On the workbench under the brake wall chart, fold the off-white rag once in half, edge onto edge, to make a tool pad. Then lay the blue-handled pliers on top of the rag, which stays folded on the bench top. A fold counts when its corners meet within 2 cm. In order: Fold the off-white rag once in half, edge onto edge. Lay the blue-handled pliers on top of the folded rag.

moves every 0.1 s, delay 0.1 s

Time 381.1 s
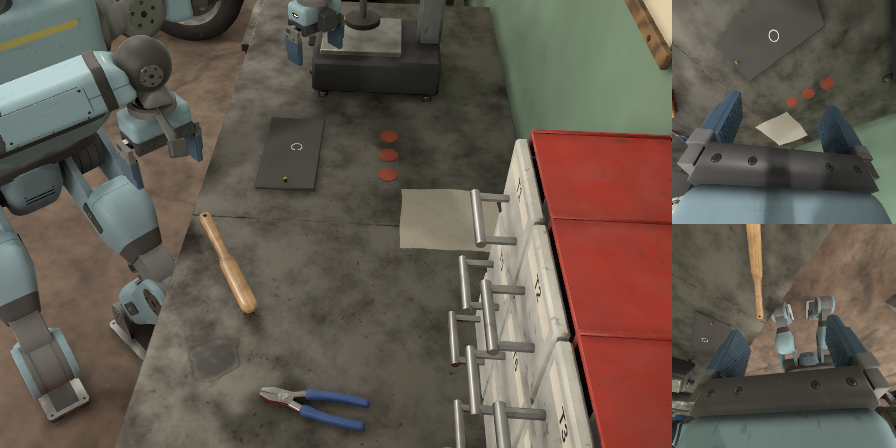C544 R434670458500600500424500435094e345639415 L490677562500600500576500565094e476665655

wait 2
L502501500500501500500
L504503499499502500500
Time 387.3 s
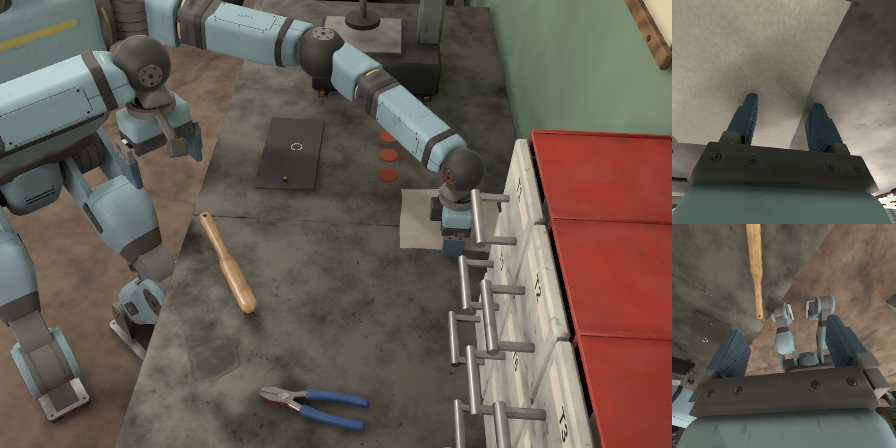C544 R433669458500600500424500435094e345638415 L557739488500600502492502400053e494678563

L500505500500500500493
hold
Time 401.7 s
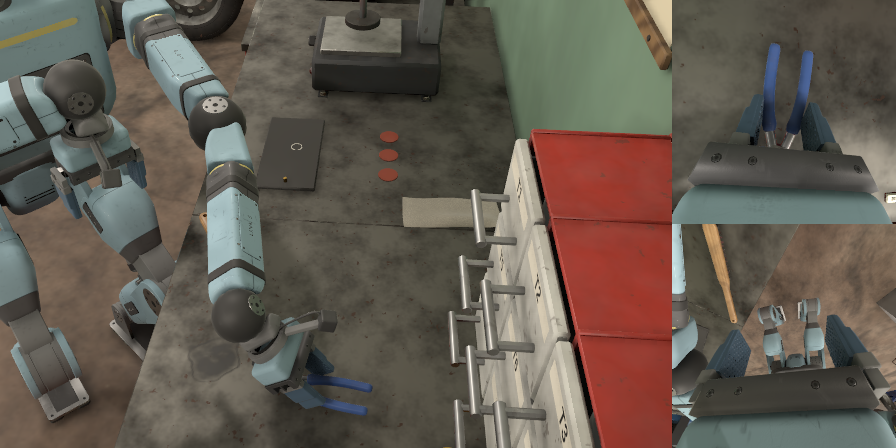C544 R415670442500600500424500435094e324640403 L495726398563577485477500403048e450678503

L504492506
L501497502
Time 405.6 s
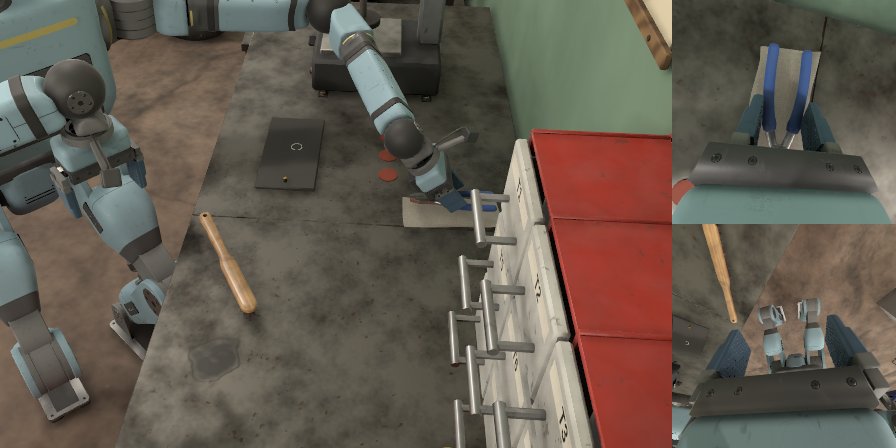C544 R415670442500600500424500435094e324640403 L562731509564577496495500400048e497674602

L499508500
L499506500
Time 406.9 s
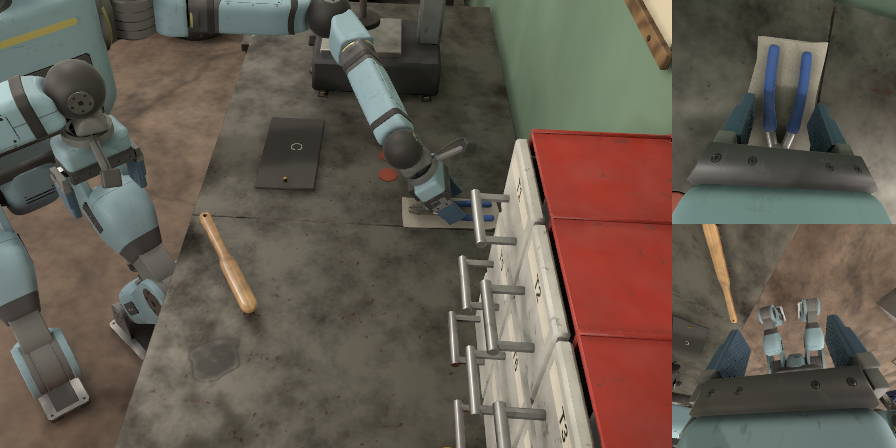C544 R415669442500600500424500435094e324640403 L562735509564577496495500400066e497675601

L500490500
L500480500
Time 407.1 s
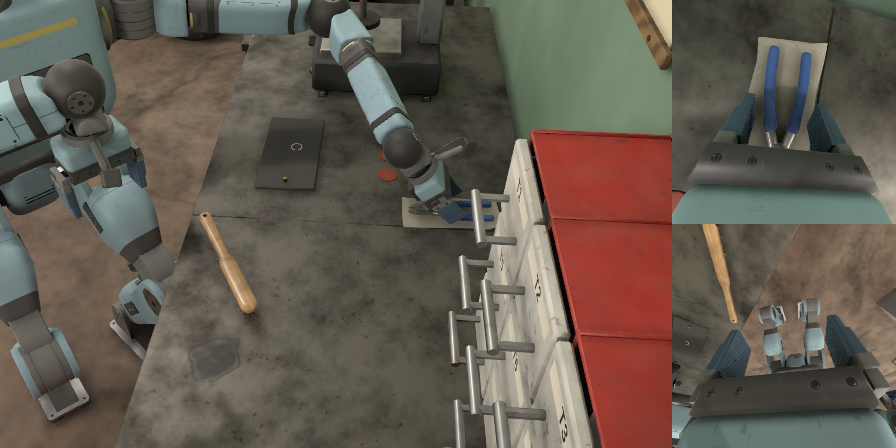C544 R415670442500600500424500435094e324641403 L562733509564577496495500400066e497675601

L500473500e501488502
L500471500
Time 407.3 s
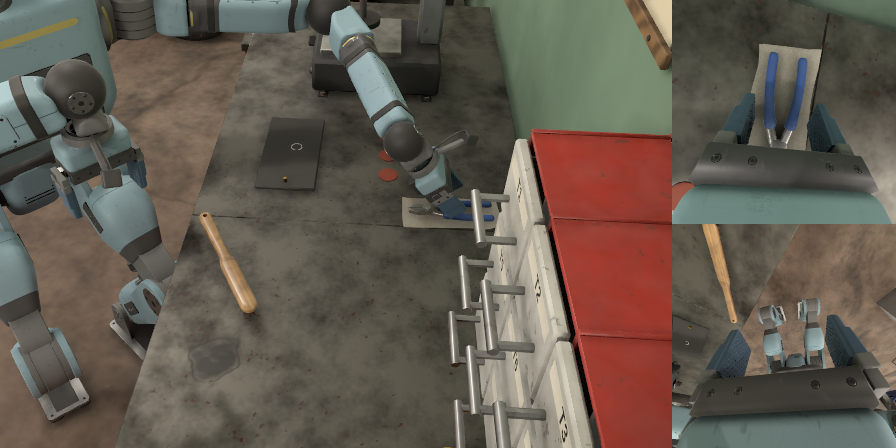C544 R415670442500600500424500435094e324641403 L562727509564577496494500400066e497672602

R500500500 L501470502
L502468503500500501500
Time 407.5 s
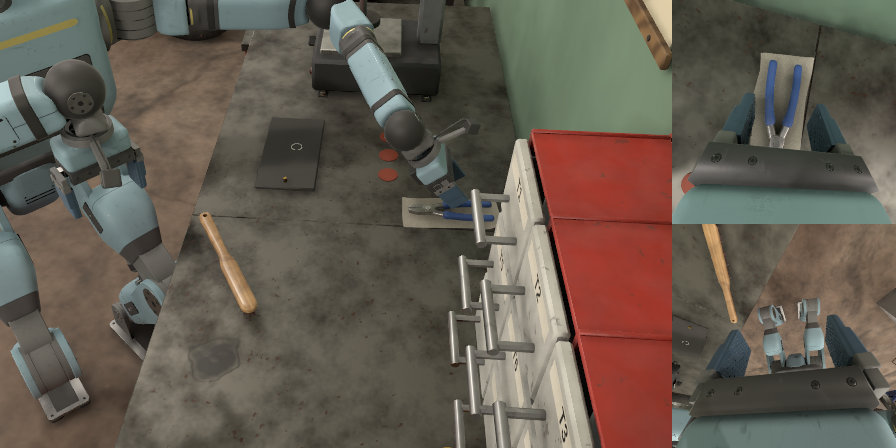C544 R415670442500600500424500435094e324641403 L562721509564577496495500400066e497670603

L503463503500500502500
L504460504500500502500
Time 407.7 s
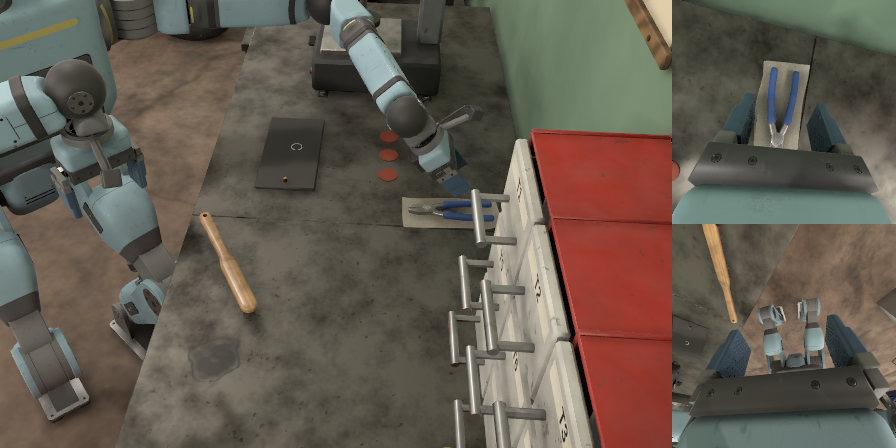C544 R415670442500600500424500435094e324641403 L563713510563578496494500400066e497668604

L504465504
L503476504501500501500
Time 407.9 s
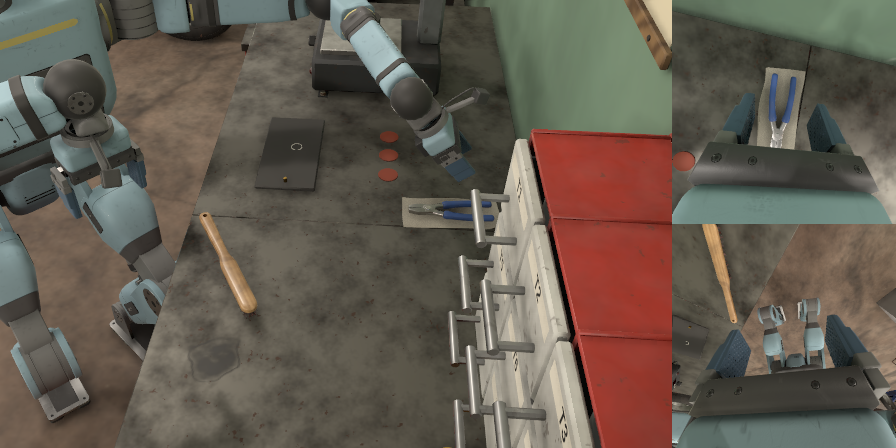C544 R415670442500600500424500435094e324641403 L564705511562578496494500400066e497665605

L502488502
hold
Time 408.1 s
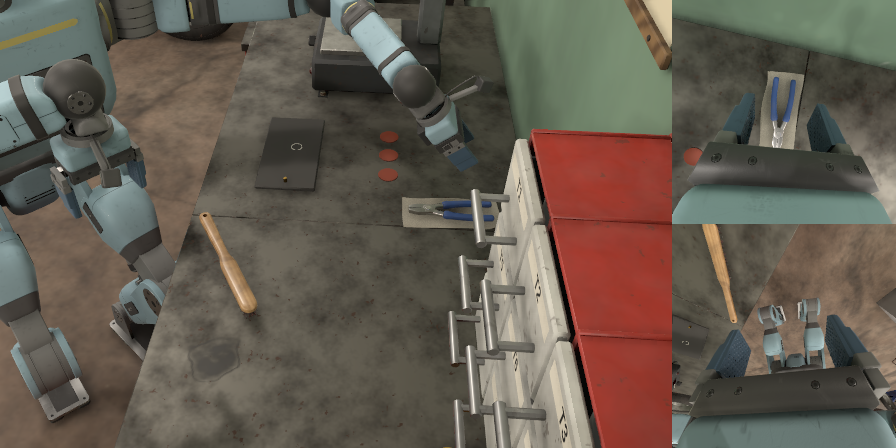C544 R415670442500600500424500435094e324641403 L564701511562579497494500400066e497664605

hold
hold
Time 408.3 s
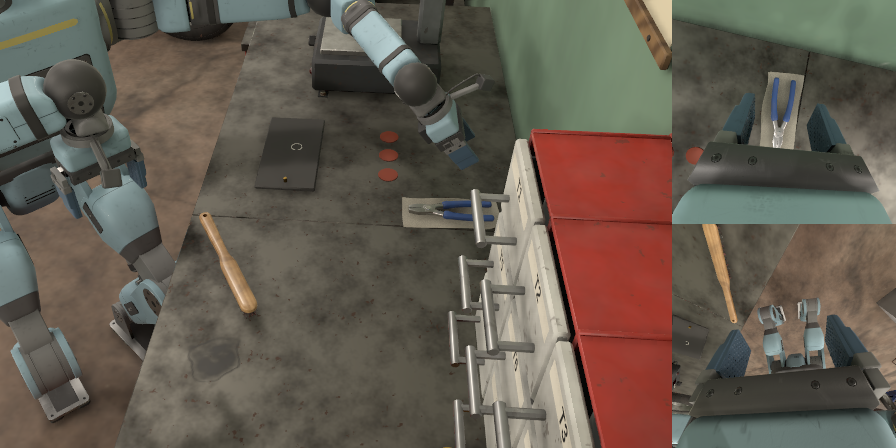C544 R415670442500600500424500435094e324641403 L564701511562579497494500400066e497664605

L500500500
hold
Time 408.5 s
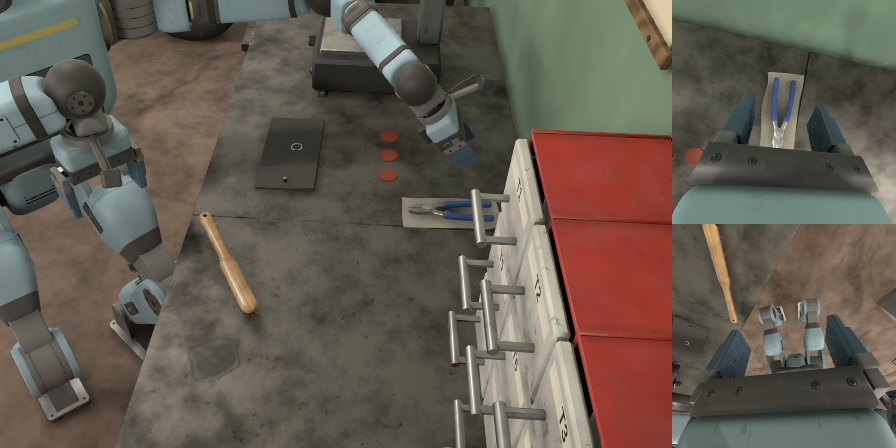C544 R415670442500600500424500435094e324641403 L564701511562579497494500400066e497664605

hold
hold
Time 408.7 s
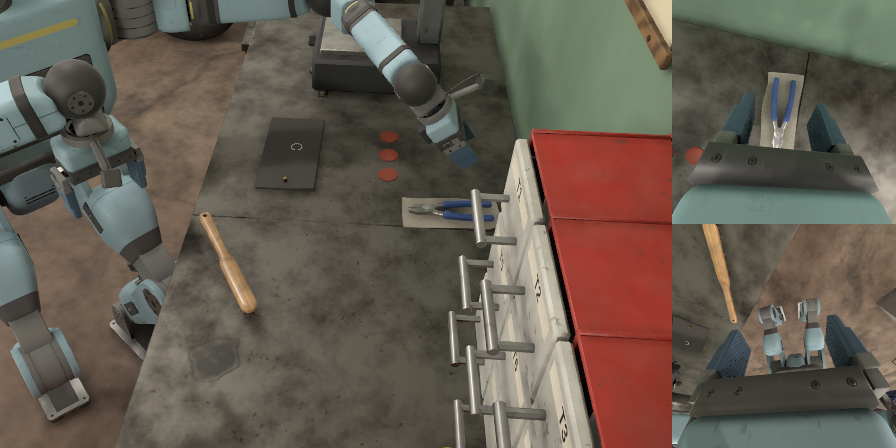C544 R415670442500600500424500435094e324641403 L564701511562579497494500400066e497664605

hold
hold
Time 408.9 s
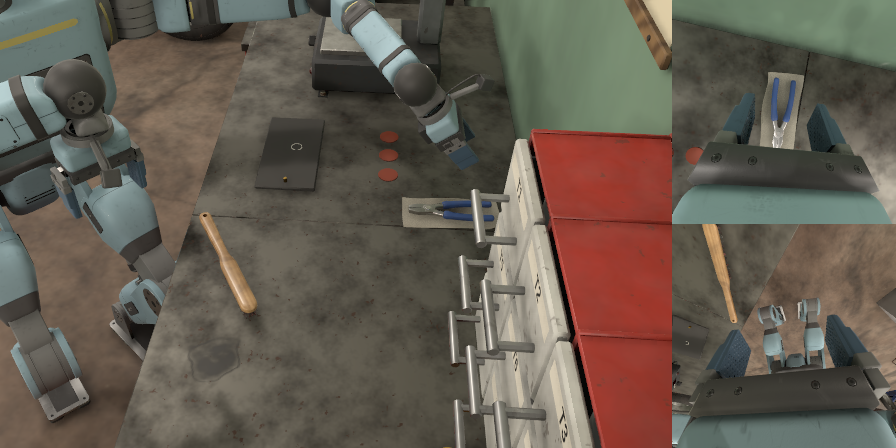C544 R415670442500600500424500435094e324641403 L564701511562579497494500400066e497664605

done
